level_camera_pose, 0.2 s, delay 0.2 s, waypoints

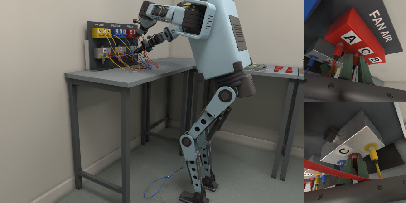R -123 149 2001, -85 51 15, 43 51 75, 11. L -127 15 1992, -49 45 74, 39 -64 66, 13. Base. Camera 1107, 1 28 96, 100 -3 0
R469537750415551515543551575011 L468504748451545574539436566013 B500500500

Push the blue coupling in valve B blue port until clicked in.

R470537750415551515544551574024 L469504748451546574539436566024
